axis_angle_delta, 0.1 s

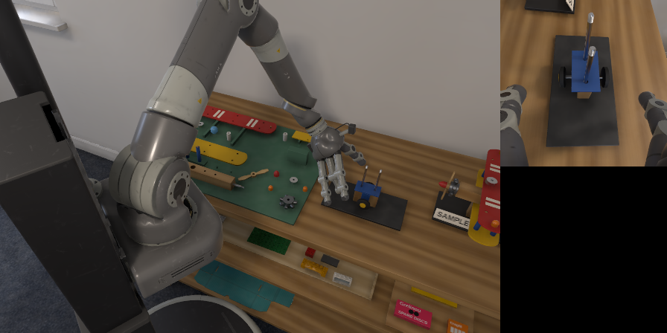R 641 -1 854, 30 -62 -72, -89 -46 3, 151, tips 0 -88 177, 30 125 157, 0 86 179, -30 125 157. Base. Camera -50 -518 1636, 40 63 -67, 84 -55 -2

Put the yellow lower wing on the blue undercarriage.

position: -0.6 1.1 0.4; rotation: 0.48 -0.43 -0.76 6.0; gripper: 13.4; thumb: 0.0 1.0 -0.1; index: 0.0 0.0 0.0; middle: 0.0 -1.0 -0.1; ring: 0.0 0.0 0.0
